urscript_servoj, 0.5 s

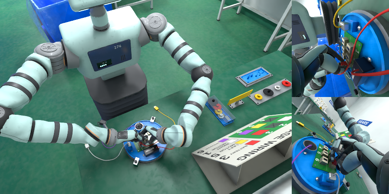R joints 99 59 -115 119 -50 -17 143, 445 -31 61, 14 39 -91, 31 85 41, 0, tips 18 37 68, 14 43 105, 5 36 62. L joints 74 34 -68 75 -77 93 1, 448 -20 48, -1 -73 -68, 100 2 -4, 7, tips 13 -24 105, 14 -50 105, 6 -36 58. Torso joints 189. Base. Camera 774 -98 771, -59 22 -78, 42 91 -6
servoj([1.7210, 1.0348, -2.0033, 2.0768, -0.8675, -0.2888, 2.4884]) # right
rq_move(255) # right
set_thumb([0.018, 0.037, 0.068]) # right
set_index([0.014, 0.043, 0.105]) # right
set_middle([0.005, 0.036, 0.062]) # right
servoj([1.2906, 0.5968, -1.1807, 1.3165, -1.3447, 1.6258, 0.0230]) # left
rq_move(233) # left
set_thumb([0.013, -0.024, 0.105]) # left
set_index([0.014, -0.050, 0.105]) # left
set_middle([0.006, -0.036, 0.058]) # left
set_torso([0.189])
set_base([0.000, 0.000, 0.0000])

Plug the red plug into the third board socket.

servoj([1.7289, 1.0323, -2.0111, 2.0740, -0.8571, -0.2871, 2.4819]) # right
set_thumb([0.019, 0.038, 0.068]) # right
set_index([0.015, 0.038, 0.103]) # right
set_middle([0.006, 0.036, 0.062]) # right
servoj([1.3033, 0.6643, -1.1603, 1.3843, -1.3300, 1.6486, 0.0426]) # left
rq_move(209) # left
set_thumb([0.012, -0.021, 0.105]) # left
set_index([0.013, -0.058, 0.105]) # left
set_middle([0.006, -0.036, 0.063]) # left
set_base([0.000, 0.000, -0.0003])
